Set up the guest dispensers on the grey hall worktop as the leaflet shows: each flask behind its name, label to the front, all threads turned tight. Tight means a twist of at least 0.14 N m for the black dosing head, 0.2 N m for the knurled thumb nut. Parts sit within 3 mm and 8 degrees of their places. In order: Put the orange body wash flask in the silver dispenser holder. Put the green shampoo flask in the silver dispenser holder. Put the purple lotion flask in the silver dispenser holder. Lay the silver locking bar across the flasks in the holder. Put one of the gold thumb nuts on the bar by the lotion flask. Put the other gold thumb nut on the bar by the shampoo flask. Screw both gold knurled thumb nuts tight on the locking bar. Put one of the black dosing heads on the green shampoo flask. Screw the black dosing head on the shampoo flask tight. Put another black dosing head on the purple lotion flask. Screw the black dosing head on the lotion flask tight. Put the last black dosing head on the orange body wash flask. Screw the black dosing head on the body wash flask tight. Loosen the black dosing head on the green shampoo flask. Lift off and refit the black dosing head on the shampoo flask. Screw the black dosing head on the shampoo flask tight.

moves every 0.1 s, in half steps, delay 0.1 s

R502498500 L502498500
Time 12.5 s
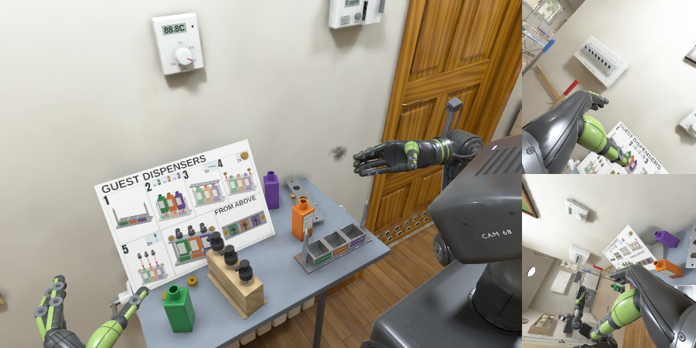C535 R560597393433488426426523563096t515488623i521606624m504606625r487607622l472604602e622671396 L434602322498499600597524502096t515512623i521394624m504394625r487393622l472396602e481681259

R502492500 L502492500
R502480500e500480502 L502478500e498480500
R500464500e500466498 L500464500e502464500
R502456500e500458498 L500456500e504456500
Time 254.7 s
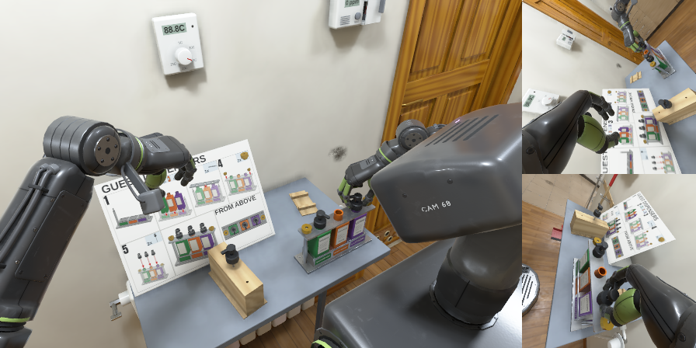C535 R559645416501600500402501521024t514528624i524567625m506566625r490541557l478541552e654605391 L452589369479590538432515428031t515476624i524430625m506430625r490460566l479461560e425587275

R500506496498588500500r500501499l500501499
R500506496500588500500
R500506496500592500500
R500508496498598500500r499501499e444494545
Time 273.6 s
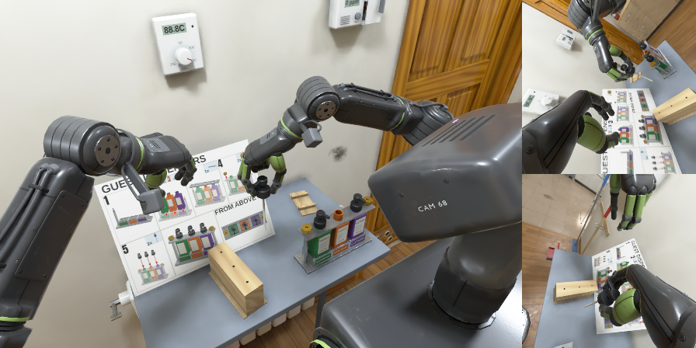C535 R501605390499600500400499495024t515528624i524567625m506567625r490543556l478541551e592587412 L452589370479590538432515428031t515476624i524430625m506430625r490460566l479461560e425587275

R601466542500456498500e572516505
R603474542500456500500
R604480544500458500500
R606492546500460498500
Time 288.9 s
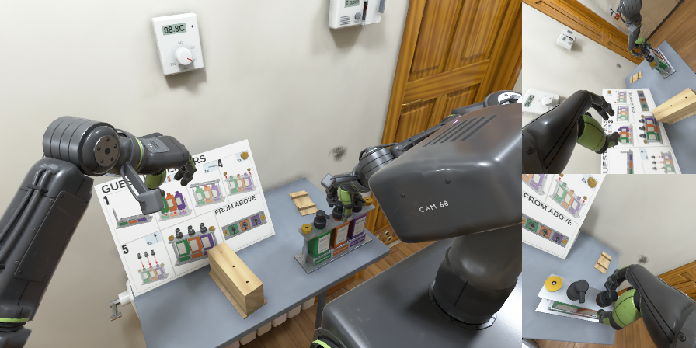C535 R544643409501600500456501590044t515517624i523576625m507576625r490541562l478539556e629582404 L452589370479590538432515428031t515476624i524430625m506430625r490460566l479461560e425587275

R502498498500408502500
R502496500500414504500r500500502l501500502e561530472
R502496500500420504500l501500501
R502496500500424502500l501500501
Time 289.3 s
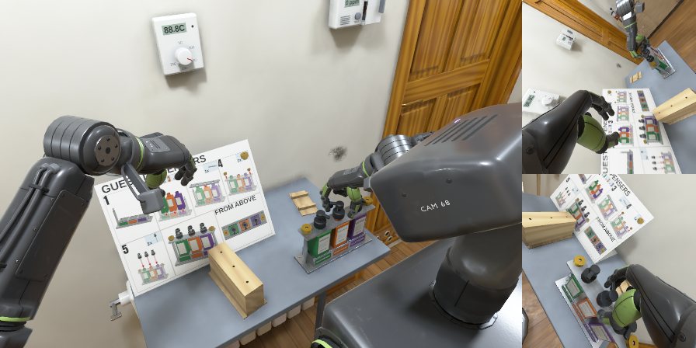C535 R545643408501600500410501544044t515517624i524576625m507576625r490540566l479539558e643589398 L452589370479590538432515428031t515476624i524430625m506430625r490460566l479461560e425587275

R502498502500424502500l500500501
R502498502500422502500e493526509
R502498500502416502500e480542520
R502498500502410502500t500502500i500497500m500498500
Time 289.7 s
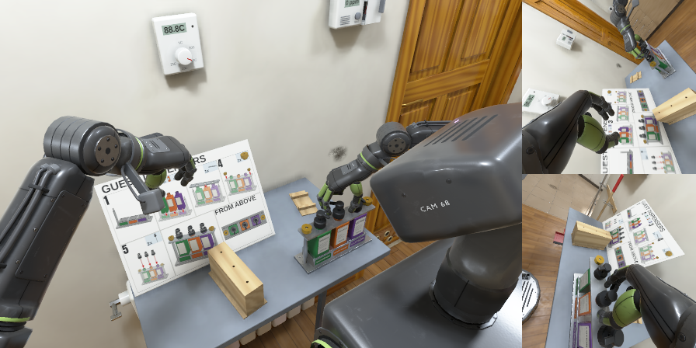C535 R545643409501600500401501486044t515517624i524576625m507576625r490540566l479539559e642595400 L452589370479590538432515428031t515476624i524430625m506430625r490460566l479461560e425587275

R500502500500406502500t500512500i500488500m500489500
R500506500500402500500m500489500
R500508498502416500500t500504500i500498500m500499500
R502510498502442500500t501508497i499496498m500498498r500500498l500500499
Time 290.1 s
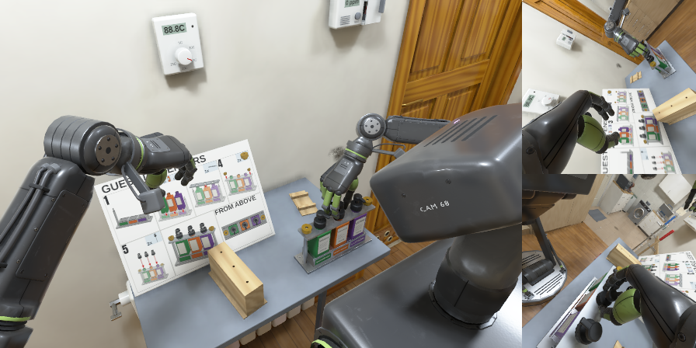C535 R545644409500600500432500426028t515526625i524568626m507568625r490540566l479539559e629599407 L452589370479590538432515428031t515476624i524430625m506430625r490460566l479461560e425587275

R504510498500480500500t501518494i499491497m499494497r500500497l501500497
R502504498500518500500t502523493i499489497m499490497r500500497
R502502498500556500500t502521493r500500497l501501497e540490482
R502502496500584498500t503523493i498488497m500490497r500500497
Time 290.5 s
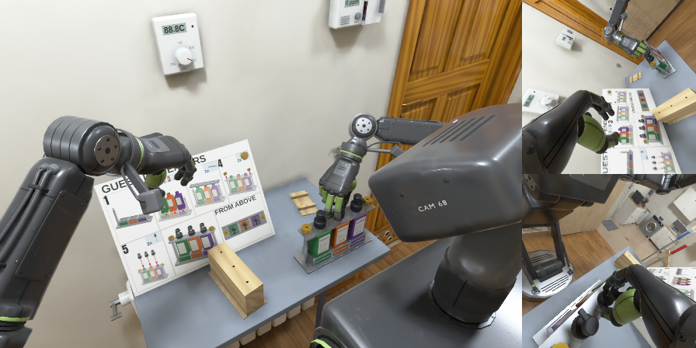C535 R545645409500600500426500432024t514528623i524567625m506568624r490540563l479540556e631599406 L452589370479590538432515428031t515476624i524430625m506430625r490460566l479461560e425587275

R502504496500596498500t503522493r500500497l500500498
R500504498500594500500m500489496r500500497l500500498
R500502498500588500500
R502502498500584500500r500501497l500501498
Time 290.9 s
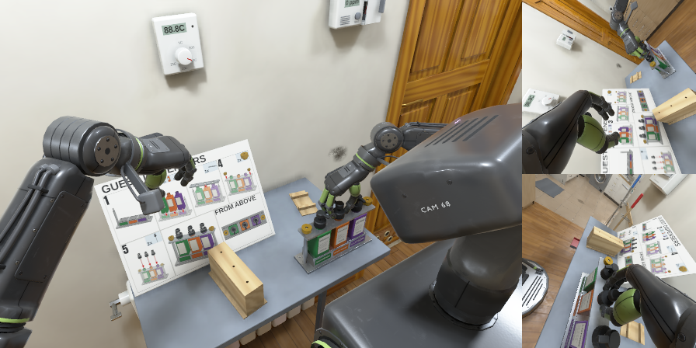C535 R545645409501600500400501494024t514528624i524566625m507567624r490540559l479540553e642597400 L452589369479590538432515428031t515476624i524430625m506430625r490460566l479461560e425587275

R500504496500580500500
R500504496500580500500
R500504496500582500500r499501499l500501499
R500504496500586500500
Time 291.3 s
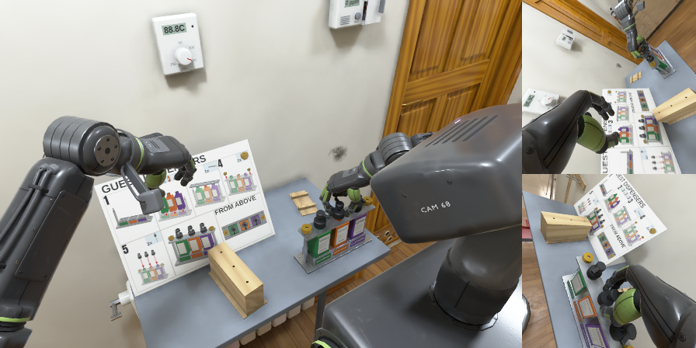C535 R545645409501600500415501552024t514528624i524566625m507567624r490541557l478541552e642595400 L452589370479590538432515428031t515476624i524430625m506430625r490460566l479461560e425587275

R500506496500590500500
R500506498500596500500t505523493r500502499l500500499
R500506498500600498500e396468540
R500506498500602498500
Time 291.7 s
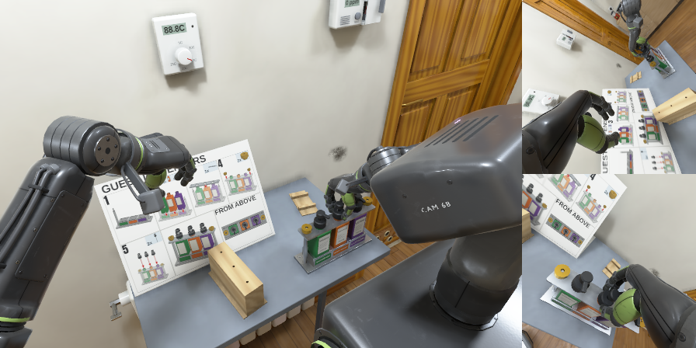C535 R544645409500600500469500595024t514528624i524566625m507567624r490543556l478542551e626590407 L452589370479590538432515428031t515476624i524430625m506430625r490460566l479461560e425587275

R500506498500602498500e387470526
R500506498500596500500t502515496i499493498m499494498e397450508
R502504498500574500500t501504500i500498500m500498500e424444495
R502502498500542500500t501498500i500502500m500501500e455450488
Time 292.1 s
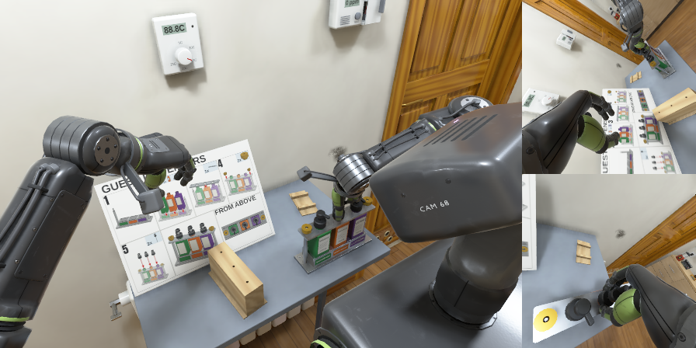C535 R544645409500600500535500594025t513527624i524566625m506568624r490543556l478542551e605581410 L452589370479590538432515428031t515476624i524430625m506430625r490460566l479461560e425587275

R502496498500502500500t501497500i500504500m501503500e491460485
R504490496500466500500t501493500i500507500m500506500r500499501l500500501e527478488
R506488497500434502500t501492500i500508500m500508500r500498504l500499504e565498490
R504490498500414502500t501494500i500505500m500505501r500499503l501497504e593522493
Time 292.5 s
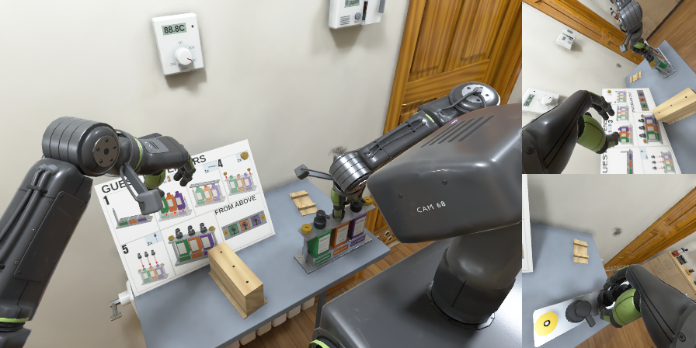C535 R544644409501600499514501599039t515520624i524573625m507574624r490542557l478541552e610576407 L452589369479590538432515428031t515476624i524430625m506430625r490460566l479461560e425587275

R504494498500406502500r500499506l501499504e606536488
R504498498500404502500l500500502
R502498498502404504500l500500502
R502496500502408504500r500500502l500500502
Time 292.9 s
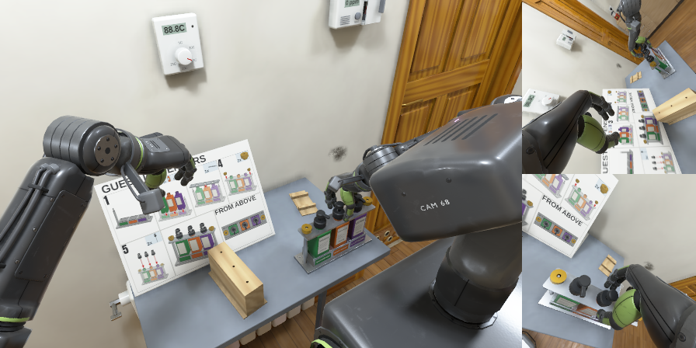C535 R544644408501600500446501584043t515518624i524575625m507576625r490541563l478540556e633584403 L452589370479590538432515428031t515476624i524430625m506430625r490460566l479461560e425587275

R502496500500412502500r500500502e571528468
R502496500500416502500t500504500i500496500m499495500r500499503l501499503
R502498500500420504500t500512500i500489500m499488500
R502502500500424504500i500489500m500489500
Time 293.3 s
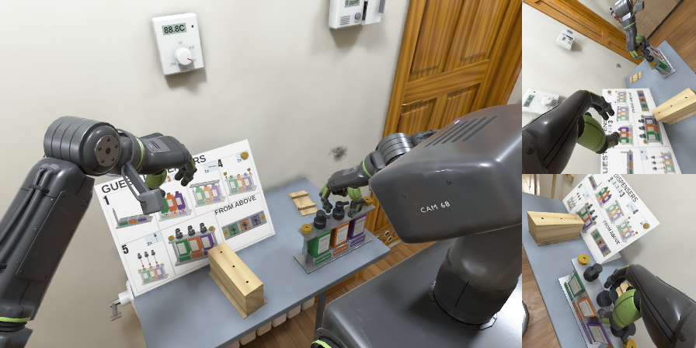C535 R545644409501600500406501535034t515522624i524571625m506571625r490540566l479539559e643590398 L452589370479590538432515428031t515476624i524430625m506430625r490460566l479461560e425587275

R502504500500432502500t500502500i500499500m500499500
R502510500500444502500t500506498i499498499m500498498r500501498l500501498
R502512498500462502500t501516495i498494498m500494497r500500497l501500497e491504507
R502506498500482500500t501522493i499490497m500491496r500500497l501500497e491498505
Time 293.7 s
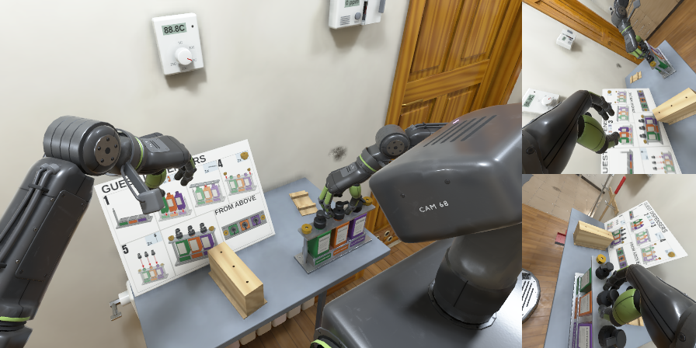C535 R545646409500600500400500494025t516527623i523568625m506567624r490540565l479539558e643592399 L452589370479590538432515428031t515476624i524430625m506430625r490460566l479461560e425587275

Rt501520494r500500497l501500497
Rt501521494i499488497m500489497r500500497
Rr500500497l500500498
R500502498500508500500t501521493r500500497l500500498
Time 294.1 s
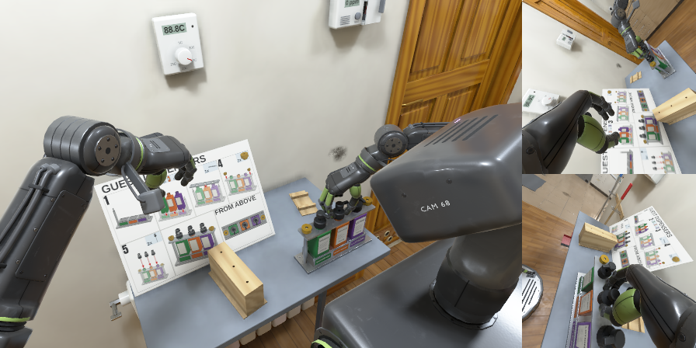C535 R545646409500600500400500491024t516528623i524566625m506567624r490540561l479539555e642592399 L452589370479590538432515428031t515476624i524430625m506430625r490460566l479461560e425587275

R500502496500524500500l500500498
R502502496500542498500t501522493i498490497r500501497l500501498
R502504496500560498500
R502504496500572498500
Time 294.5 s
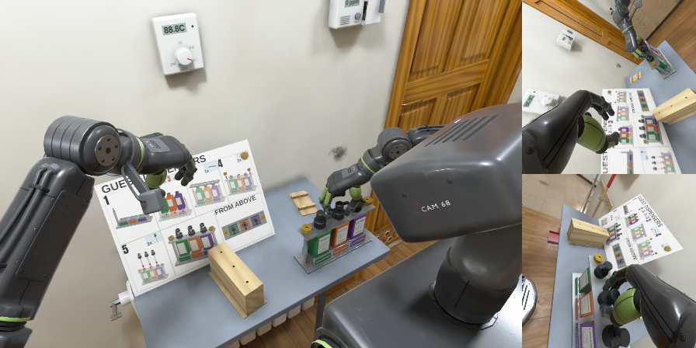C535 R545646409500600500402500521024t514528623i524566625m506567625r490541558l479540552e644591398 L452589370479590538432515428031t515476624i524430625m506430625r490460566l479461560e425587275

R502504496498578498500t503522493r499501499l500501499e483498510
R500506498498584498500e468514525
R500506498500586498500e450526538
R500504498500572500500t504522493r500501499l500501499e445524535
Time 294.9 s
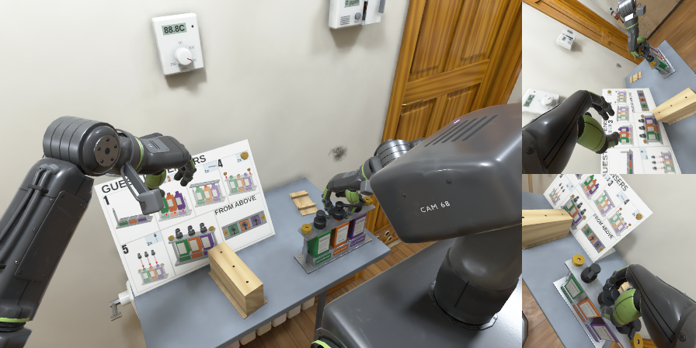C535 R545645409500600500431500573024t514528623i524566625m506567625r490542557l478541551e638593402 L452589369479590538432515428031t515476624i524430625m506430625r490460566l479461560e425587275

R500504498500552500500
R502504498500530498500
hold
hold
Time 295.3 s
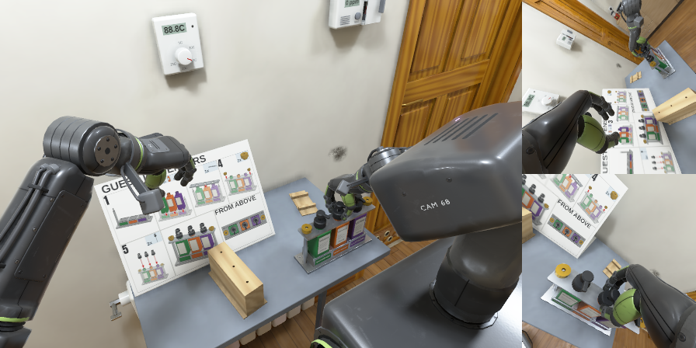C535 R544645409500600500451500587024t514528623i524566625m506567625r490542556l478542551e632594406 L452589370479590538432515428031t515476624i524430625m506430625r490460566l479461560e425587275

hold
R502504498500518500500t505525491i498489497m499488496r500501500
R502504498500534500500t505527490i498488496m499487495
R502504498500540500500i498487496
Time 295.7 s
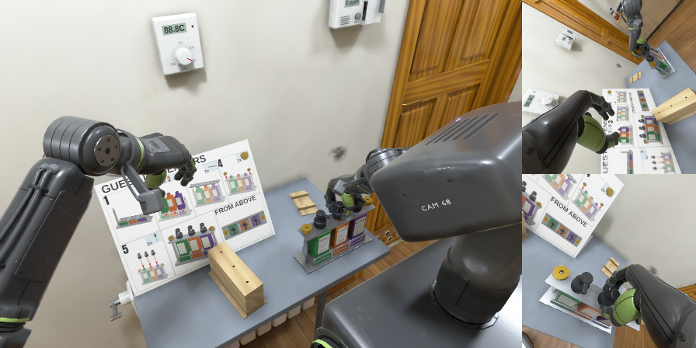C535 R544645409500600500462500592023t514528623i524566625m506567625r490543556l478542551e628593407 L452589369479590538432515428031t515476624i524430625m506430625r490460566l479461560e425587275

R502504498500542500500t506527490
R502504500498542500500
R502504500498540500500
R504504498500526498500e469492507
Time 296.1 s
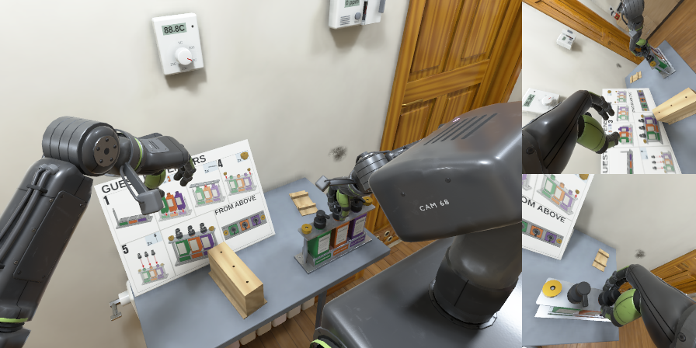C535 R544645409499600500490500600023t511528623i524565624m506568625r490543556l478542551e619592410 L452589369479590538432515428031t515476624i524430625m506430625r490460566l479461560e425587275

Rt510527490
R504504498500504500500
hold
R504504500500506500500t511527490
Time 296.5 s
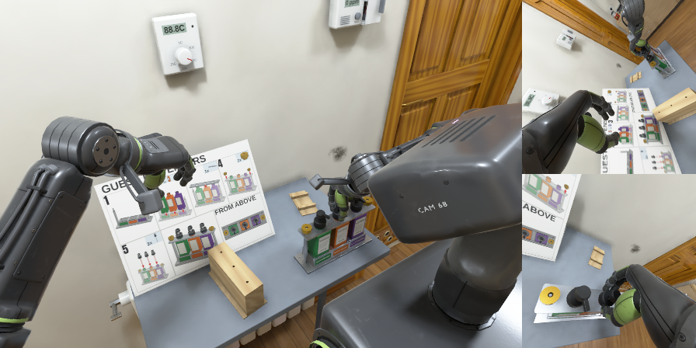C535 R544645409500600500494500600023t511528623i524565624m506568625r490543556l478542551e617591410 L452589369479590538432515428031t515476624i524430625m506430625r490460566l479461560e425587275

R504504500500518500500
R504504500500530500500e471488505
R504504500500536500500t511528489e464474503
R504504500500538500500e462470500
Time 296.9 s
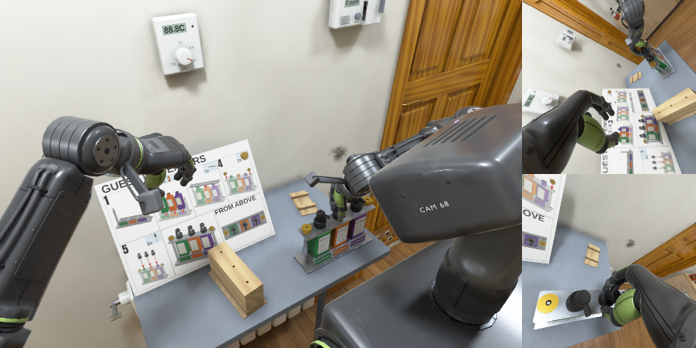C535 R544645409500600500511500599023t512528623i524565624m506568625r490543556l478542551e612588411 L452589369479590538432515428031t515476624i524430625m506430625r490460566l479461560e425587275

R506504499500526500500
hold
hold
R504498498500500500500
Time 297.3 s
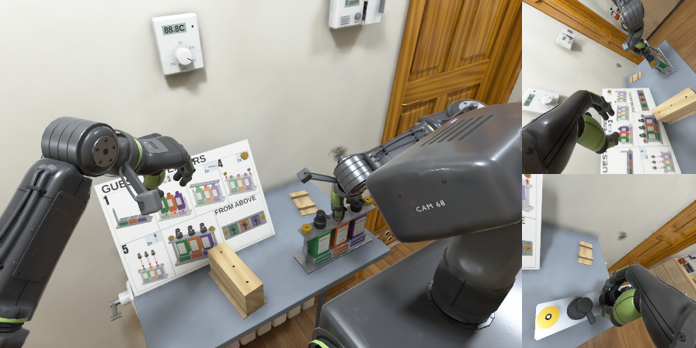C535 R543646409500600500520500598023t513529623i524564624m507568625r490543556l478542551e609586411 L452590370479590538432515428031t515476624i524430625m506430625r490460566l479461560e425587275

Rt511527490m499485495
hold
hold
R502498498500500500500
hold
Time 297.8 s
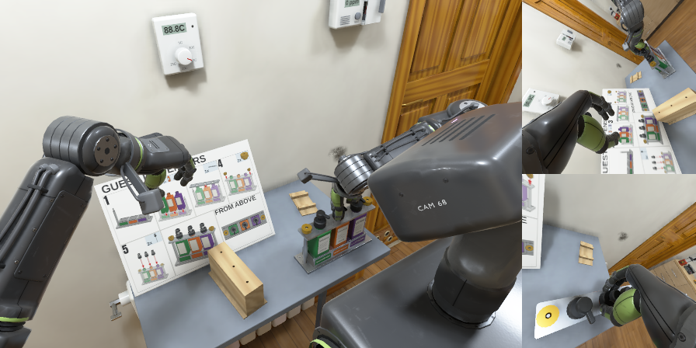C535 R543645409500600500519500598023t514529623i524564624m507568625r490543556l478542551e609586411 L452589370479590538432515428031t515476624i524430625m506430625r490460566l479461560e425587275

Rt512527489
hold
R502498498500500500500
hold
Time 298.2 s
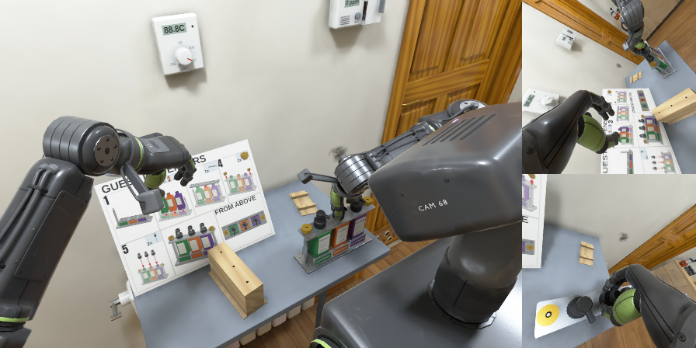C535 R543645409501600500517499598023t515529623i524564624m507568625r490543556l478542551e609586411 L452589370479590538432515428031t515476624i524430625m506430625r490460566l479461560e425587275

hold
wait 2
R506500499500504502500t506515495i498494498m499491497
R508502499500506502500t500501500i500499500m500499500e500488496
Rt500498500i500502500m500502500e498482496
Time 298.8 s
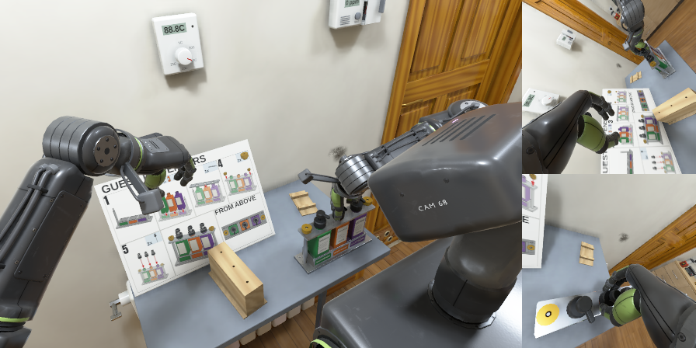C535 R543645409500600501518499598024t515528623i524565624m506569625r490543556l478542551e609585410 L452589370479590538432515428031t515476624i524430625m506430625r490460566l479461560e425587275

R506498499498502500500t500497500i500504500m500504500
R506492499t501490500i500509500m500509500r500499502l500499501
R504490498500500500500t501490500i499511500m500509500r500497503l500498504
R502492498t500493501i499506501m500503501r500497504l501497504
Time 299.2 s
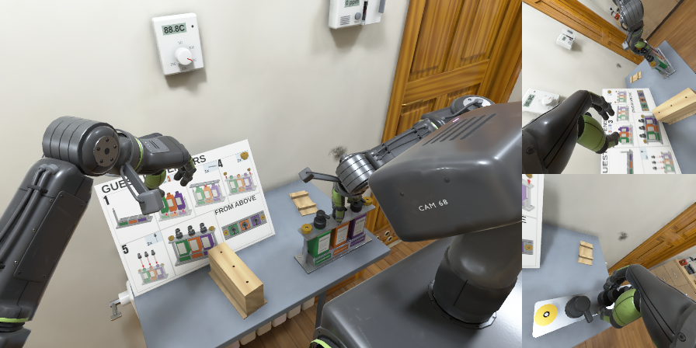C535 R544645409500600500519500598042t515519624i524574625m507577625r490542558l478541552e610583410 L452589370479590538432515428031t515476624i524430625m506430625r490460566l479461560e425587275

Rm500499500r500499506l501499505
Rr500500505
R502498500t500501500r500500504l500500503
R502494500
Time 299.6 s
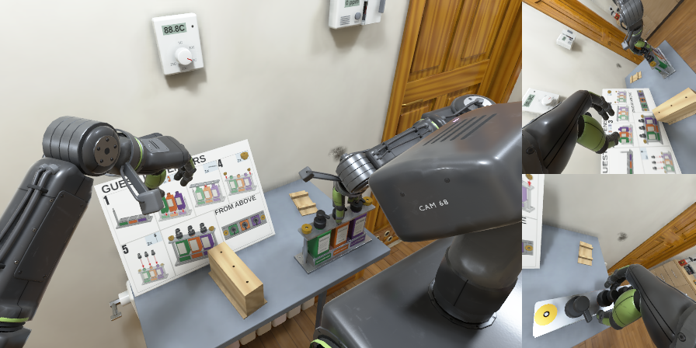C535 R544644409500600500519500598045t515517624i523576625m506577625r490540564l478539557e610583410 L452589370479590538432515428031t515476624i524430625m506430625r490460566l479461560e425587275

R502480500r500500502l500500502e505482494
R502464498500496500500e507476491
R502450496500482496500
R500446498503466492500
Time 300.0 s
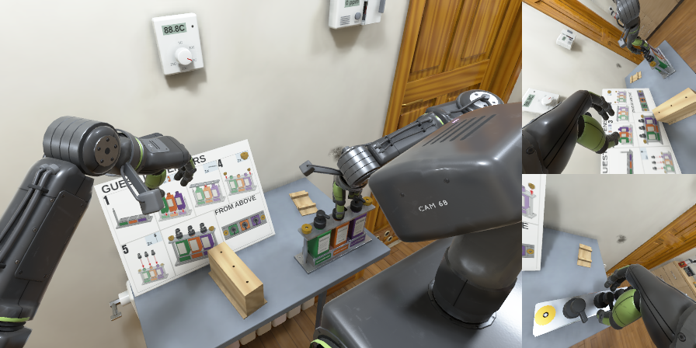C535 R544637409501600500513500599044t515517624i523576625m506577625r490540566l478539559e612579408 L452589370479590538432515428031t515476624i524430625m506430625r490460566l479461560e425587275

R498454500507448491500
R496466502509434489500
R496474502511428489500e547502486
R496478502513428489500e552504485
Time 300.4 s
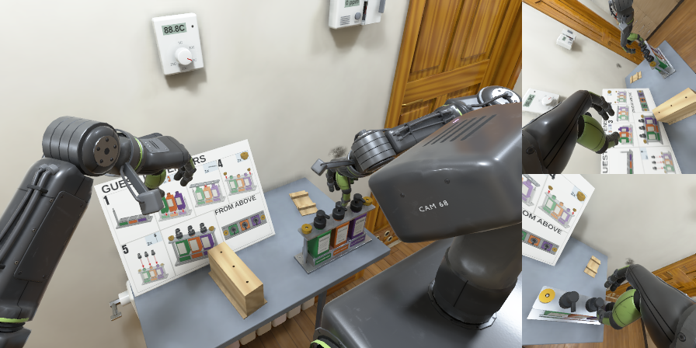C535 R543629409508599509467494594044t515517624i523576625m506577625r490540566l478539559e620577406 L452589370479590538432515428031t515476624i524430625m506430625r490460566l479461560e425587275

R494480503515428491500
R492480503517428494500
R492482503516428498500
R491484505516428499500
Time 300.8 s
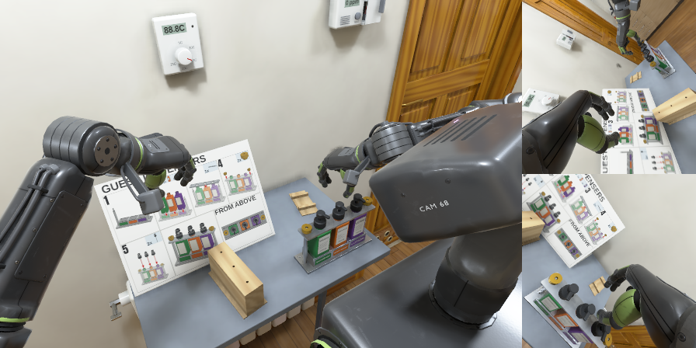C535 R540625411505597525423488562044t515517624i523576625m506577625r490540566l478539559e632582402 L452589370479590538432515428031t515476624i524430625m506430625r490460566l479461560e425587275

R493486507518428502500e556532477
R491486507518428504500e550528477
R491484509516428505500
R491482511513434507500
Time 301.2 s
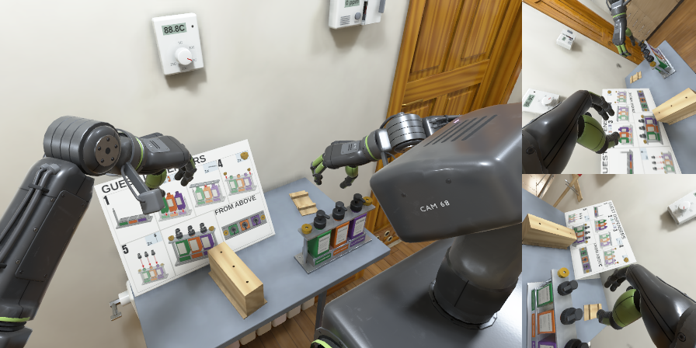C535 R538622413487593535402483511044t515517624i523576625m506577625r490540566l478539559e643588398 L452589370479590538432515428031t515476624i524430625m506430625r490460566l479461560e425587275

R491482511511448507500
R493484507507464507500
R496488504504480504500
hold
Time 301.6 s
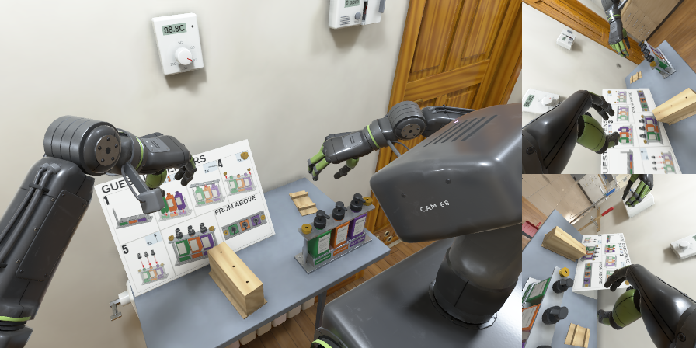C535 R535619415473590535404479481044t515517624i523576625m506577625r490540566l478539559e645591397 L452589370479590538432515428031t515476624i524430625m506430625r490460566l479461560e425587275

hold
hold
R499504492498514498500t500493500i500507500m500507500
R497508488494528495500
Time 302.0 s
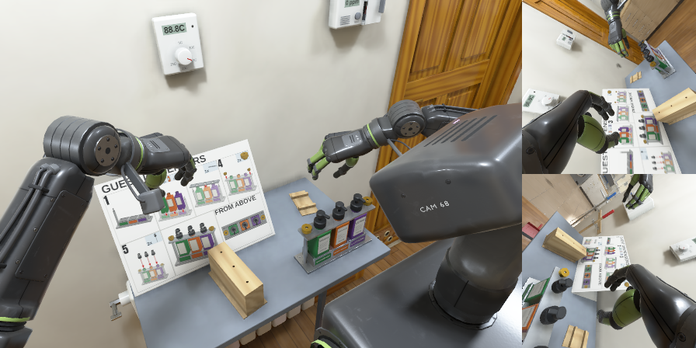C535 R535620415475590535403479485047t515516624i523578625m507578625r490540566l478539559e644591397 L452589370479590538432515428031t515476624i524430625m506430625r490460566l479461560e425587275

R494510481491544493500
R492512481489558493500
R492512483486566495500e446456521
R494510483484570499500
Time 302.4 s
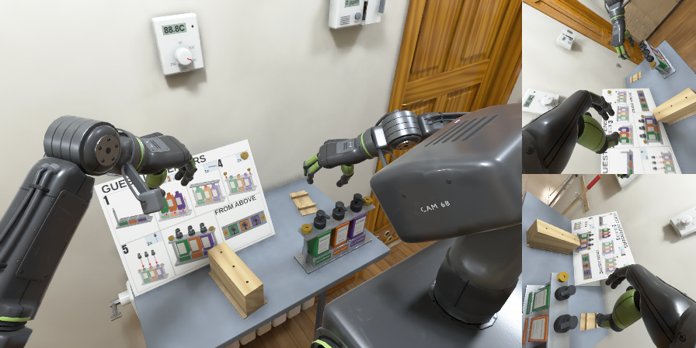C535 R534623412493594534405484526058t515511624i523583625m507583625r490540566l478539559e636584401 L452589370479590538432515428031t515476624i524430625m506430625r490460566l479461560e425587275

R493508485486570499500
R493508487486570501500
R495510487486570503500
R497510488486570505500e421464509
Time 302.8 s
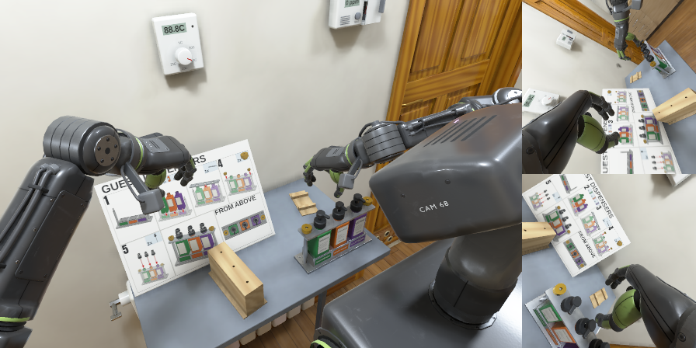C535 R533625409507597523432488572058t515511624i523583625m507583625r490540566l478539559e620576405 L452589370479590538432515428031t515476624i524430625m506430625r490460566l479461560e425587275

R497508488485570507500
R499508488487570507500
R499510486487570509500
R499512486489568511500e440486498
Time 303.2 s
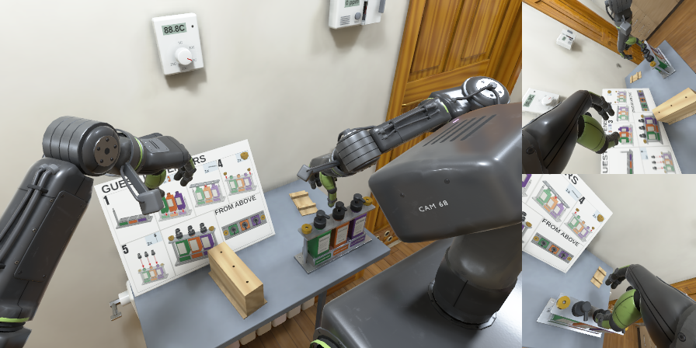C535 R532627405509599508479494598058t515511624i523583625m507583625r490540566l478539559e604572406 L452589369479590538432515428031t515476624i524430625m506430625r490460566l479461560e425587275

R499512484491566511500e445466485
R499510484495564512500e450452475
R499508486497550510500e462468480
R501508488497534508500e475490492
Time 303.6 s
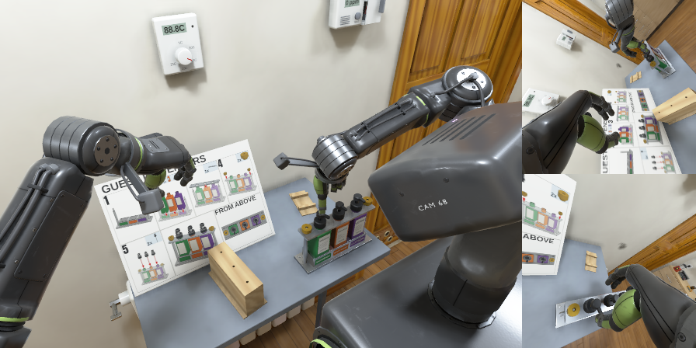C535 R531630402502600501524499597058t515511624i523583625m507583625r490540566l478539559e594564402 L452589369479590538432515428031t515476624i524430625m506430625r490460566l479461560e425587275

R503504492498518504500
hold
hold
hold
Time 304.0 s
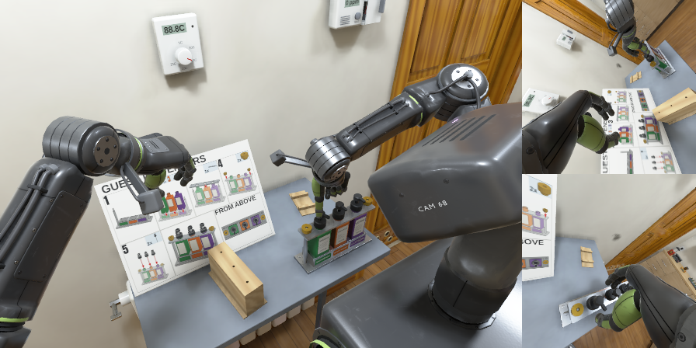C535 R531631401500600500532500595058t515511624i523583625m507583625r490540566l478539559e592564402 L452589370479590538432515428031t515476624i524430625m506430625r490460566l479461560e425587275

R502514496
R505528494
R504534496
R504534498
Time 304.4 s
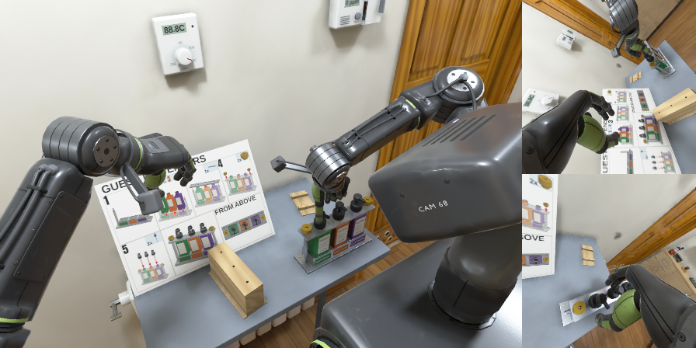C535 R531636401500600500532500595058t515511624i523583625m507583625r490540566l478539559e591566403 L452589369479590538432515428031t515476624i524430625m506430625r490460566l479461560e425587275

R504536498
R502534498
R502530498
R504526498
